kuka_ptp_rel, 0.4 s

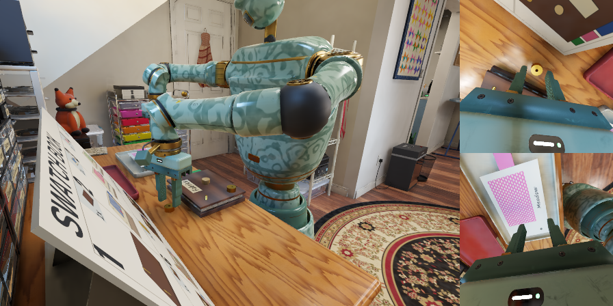R joints 107 65 -98 131 -124 103 -55, 402 -257 110, 0 1 -100, -100 0 0, 44. L joints 91 24 -91 94 109 -101 123, 520 80 33, 2 -1 -100, 36 -93 1, 38. Torso joints 223. Base. Camera 714 567 317, -59 -75 -31, -79 61 2

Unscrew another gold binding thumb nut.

L: PTP_REL {A1 4.47, A2 4.01, A3 0.27, A4 9.44, A5 5.21, A6 -3.16, A7 0.34}
